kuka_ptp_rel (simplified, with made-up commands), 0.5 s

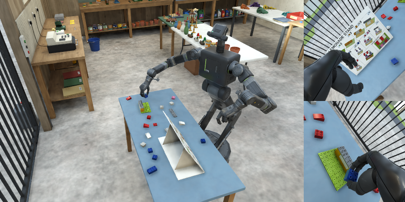R joints 6 61 -11 98 55 -54 9, 448 -434 108, -1 -1 -100, 100 9 -1, 25, tips 15 25 124, 23 65 126, 5 66 125, -11 43 56, -22 41 51. L joints 24 63 7 102 83 -90 -21, 422 423 313, 0 0 -100, -82 57 0, 47, tips 15 -15 124, 24 -78 125, 7 -77 125, -10 -40 66, -21 -39 59. Torso joints 336. Base. Camera 1476 1058 1260, -49 -67 -56, -79 61 -3

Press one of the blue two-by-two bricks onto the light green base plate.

R: PTP_REL {A1 15.43, A2 -7.92, A3 -11.18, A4 -11.89, A5 19.62, A6 -6.76, A7 -42.06}
R: GRIP(10.9)
L: GRIP(47.5)
